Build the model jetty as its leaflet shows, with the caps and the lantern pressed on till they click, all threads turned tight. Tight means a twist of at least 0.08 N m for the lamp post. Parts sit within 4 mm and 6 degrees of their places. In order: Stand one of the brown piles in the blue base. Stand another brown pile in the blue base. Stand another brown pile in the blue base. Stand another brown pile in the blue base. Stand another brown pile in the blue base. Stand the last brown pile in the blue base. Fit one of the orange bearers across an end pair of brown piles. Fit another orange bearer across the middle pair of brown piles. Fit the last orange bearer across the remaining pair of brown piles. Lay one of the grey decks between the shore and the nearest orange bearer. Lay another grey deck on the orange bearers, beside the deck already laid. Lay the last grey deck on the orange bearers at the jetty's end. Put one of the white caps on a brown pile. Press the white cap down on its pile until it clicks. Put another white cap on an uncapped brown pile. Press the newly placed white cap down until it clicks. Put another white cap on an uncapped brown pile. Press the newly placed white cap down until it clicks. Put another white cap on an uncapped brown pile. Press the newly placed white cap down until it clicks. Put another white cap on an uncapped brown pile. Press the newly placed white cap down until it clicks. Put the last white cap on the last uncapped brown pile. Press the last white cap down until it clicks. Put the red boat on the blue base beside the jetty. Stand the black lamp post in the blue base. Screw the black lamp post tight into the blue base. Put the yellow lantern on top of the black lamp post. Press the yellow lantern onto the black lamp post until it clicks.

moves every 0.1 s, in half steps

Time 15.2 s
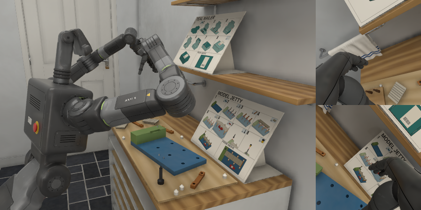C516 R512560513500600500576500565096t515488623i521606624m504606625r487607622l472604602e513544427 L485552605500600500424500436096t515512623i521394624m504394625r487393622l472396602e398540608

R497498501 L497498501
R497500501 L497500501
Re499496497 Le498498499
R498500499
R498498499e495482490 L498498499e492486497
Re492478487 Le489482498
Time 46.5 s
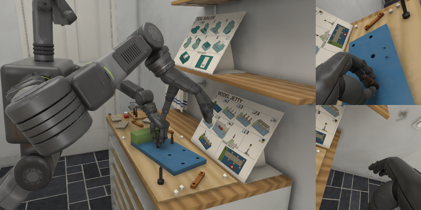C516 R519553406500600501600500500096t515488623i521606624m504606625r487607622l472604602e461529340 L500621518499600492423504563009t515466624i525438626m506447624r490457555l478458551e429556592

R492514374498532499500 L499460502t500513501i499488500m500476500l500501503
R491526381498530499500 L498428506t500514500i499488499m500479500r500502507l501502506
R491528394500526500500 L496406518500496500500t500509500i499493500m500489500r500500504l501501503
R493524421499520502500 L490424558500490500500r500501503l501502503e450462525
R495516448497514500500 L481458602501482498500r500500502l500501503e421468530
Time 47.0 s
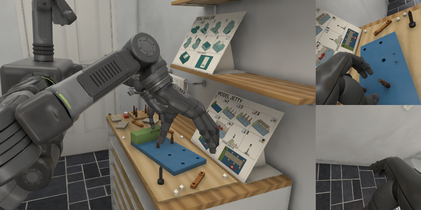C516 R517559380500600501598500478096t515488623i521606624m504606625r487607622l472604602e443538331 L499605525499600493420504560040t515480624i524425626m506425625r490459562l479461556e424550595

R498506480 L477484630503478500500
R499500494 L477488634502478501500r500500502
R500498500500500500500 L478488635502478501500r500500502l500500501
L478490632502478501500
L476492631503476500500r500501501
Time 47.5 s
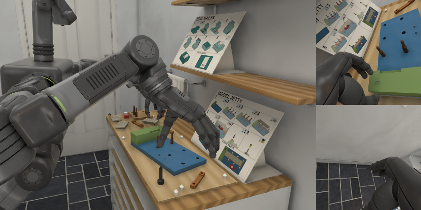C516 R517560378500600500597500476096t515488623i521606624m504606625r487607622l472604602e441539331 L493602558500600494410503544041t515481624i524425626m506425625r490459565l478461559e402546600

L476494631503476500500r500501501
L478496632503476500500
L479498634503478500500
L478502632503478502500
L478502632503478502500
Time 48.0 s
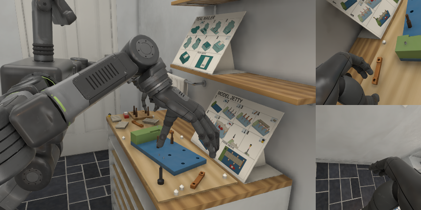C516 R517560378500600500597500477096t515488623i521606624m504606625r487607622l472604602e441539331 L487602590501600496403502525041t515481624i524425626m506425625r490460566l478461559e388544600

L479504628502478501500
L479508628503476500500
L479510631504476501500
L478510632504476501500
L479512631503478502500
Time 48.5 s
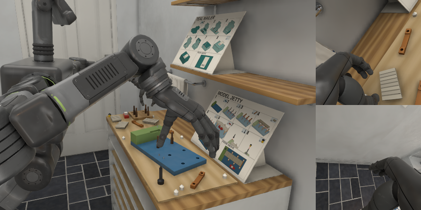C516 R517560378500600500597500477096t515488623i521606624m504606625r487607622l472604602e441539331 L482604623501600498400501506041t515481624i524425626m506425625r490460566l478461559e386543600

L479514628502478501500
L481516622502478501500
L483514613504480501500e543508503
L486508586504484501500e540504504
L491502557503490500500
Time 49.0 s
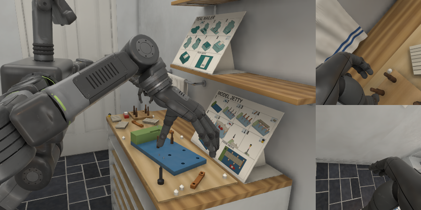C516 R517560379500600500597500477096t515488623i521606624m504606625r487607622l472604602e441539331 L478607649500600499401500490041t515481624i524425626m506425625r490460566l478461559e395545600

L495502526
L498500509502498501500
hold
hold
hold
hold
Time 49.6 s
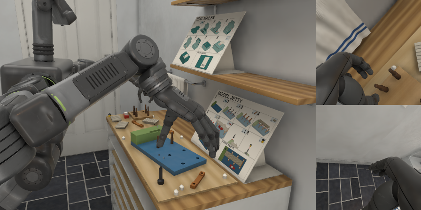C516 R517560379500600500597500477096t515488623i521606624m504606625r487607622l472604602e441539331 L477608652500600500401500488041t515481624i524425626m506425625r490460566l478461559e397546600

hold
L501498498
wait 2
L502532497t500495500i500506499m500504500
L502564497
L501576498t500495500i500506500m500504500
L500560500t500496500i500504500m500504500
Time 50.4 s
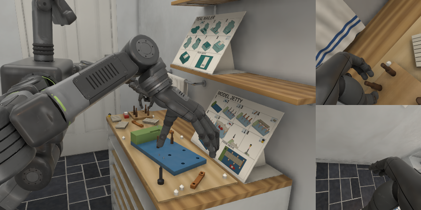C516 R517560379500600500597500477096t515488623i521606624m504606625r487607622l472604602e441539331 L478619651500600500401500488030t515476624i524431625m506429625r490460566l478461559e400549600

L501534498t500496500i500504500m500504500
Lt500496500i500505500m500504500
L500498500t500496500i500504500m500504500
Lt500496500i500504500m500504500
Lt500496500i500505500m500504500
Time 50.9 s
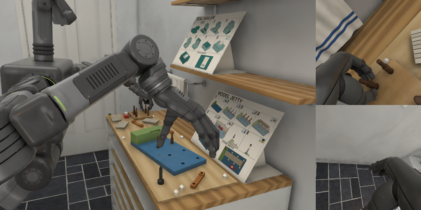C516 R517560379500600500597500477096t515488623i521606624m504606625r487607622l472604602e441539331 L477622652500600500401500488019t515470624i524438625m506436625r490460566l478461559e401551600

Lt500496500m500504500
Lt500496500i500505500m500504500
Lt500496500i500505500m500504500
Lt500496500i500505500m500504500
Lt500495500i500505500m500504500
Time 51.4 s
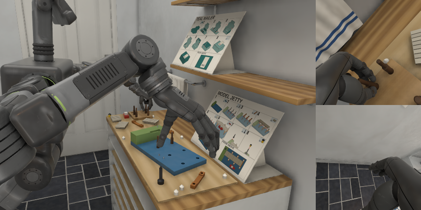C516 R517560379500600500597500477096t515488623i521606624m504606625r487607622l472604602e441539331 L478622652500600500401500488008t515466625i524444626m506441625r490460566l478461559e401551600

L501486498t500499500i500503500m500499500
L501470498t500494498i499502499m500502499r500500499
L501448498t501489496i498504498m500505498r500500497l501499498
L501428496t501485495i498505497m500507497l501499497
L506412477t501487495i499506497r500500497
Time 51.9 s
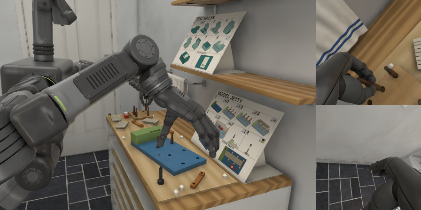C516 R517560379500600500597500477096t515488623i521606624m504606625r487607622l472604602e441539331 L478611651500600500401500488005t515463624i523446625m507441625r490460563l479461557e398548600

L517406452t501487495i499507497m499508496r500500497l501500498
L529420421i499507498r500500497l500500498
L537444397t501487496r500500497l500500498
L542476381i499505499r500500497l500500498
L547496375
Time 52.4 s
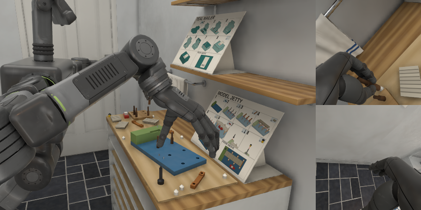C516 R517560378500600500597500477096t515488623i521606624m504606625r487607622l472604602e441539331 L486598629500600501401500488003t515462624i524448625m506441625r491460559l479460554e390543600

L549506373r500499498l500499498
L548508370
L548510370e528500504
L548510370m500509496r499499499l500499499e542496502
L550508371498502499500e551502499
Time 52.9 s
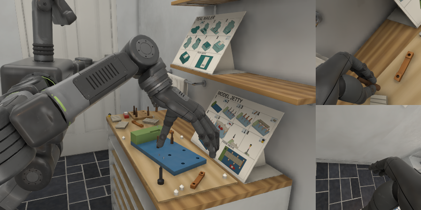C516 R517560378500600500597500477096t515488623i521606624m504606625r487607622l472604602e441539331 L498600597500600501401500489003t516462624i524448625m506441625r490459557l478459552e395543601

L549508373e560504498
L546510373r500499499l500499499
L547508372500500500500
L546508373
L547508372
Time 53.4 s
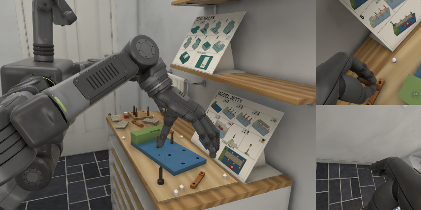C516 R517560378500600500597500477096t515488623i521606624m504606625r487607622l472604602e441539331 L509602566500600500401500489003t516462624i524448625m506441625r490458556l478458551e412545599

L547508375
L546508373
L546510373e604510454
L546512373500502500500e604508444
L547516375e603512436
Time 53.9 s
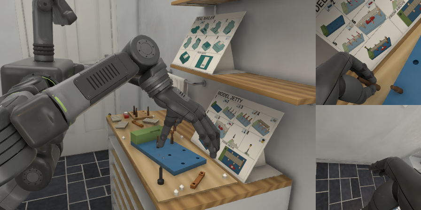C516 R517560378500600500597500477096t515488623i521606624m504606625r487607622l472604602e441539331 L521605535500600500400500490003t516462624i524448625m506441625r490458556l478458551e437548589

L544524375e597522428
R499498502 L541532385e588526424
L536536399e572526427
L520542435t500488496i498503498r500499499e545526449
L508538471
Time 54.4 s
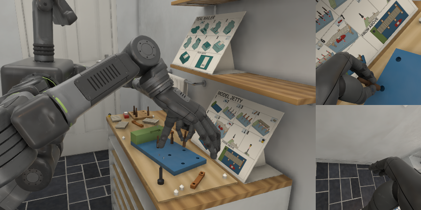C516 R517560378500600500597500476096t515488623i521606624m504606625r487607622l472604602e441539331 L529613511499600501400499490003t515462624i524448625m506441625r490458556l478458551e457554572

L501522498
hold
L499500502
hold
hold
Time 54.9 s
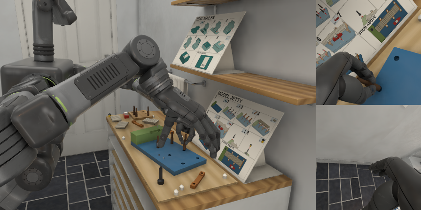C516 R517560378500600500597500477096t515488623i521606624m504606625r487607622l472604602e442539331 L530617511500600500400500490003t515462624i523447625m506441625r490457556l478458551e457556571

hold
hold
L496496505
hold
hold
hold
